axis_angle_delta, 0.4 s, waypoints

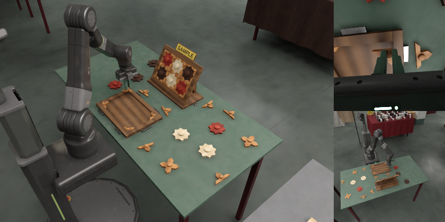R 452 215 65, 0 0 -100, 100 -2 0, 10. Base. Camera -176 -945 1061, 46 58 -67, 79 -62 0

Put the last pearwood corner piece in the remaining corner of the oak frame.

position: 0.1 0.5 -1.6; rotation: 0.28 -0.52 0.81 0.6; gripper: 0.0
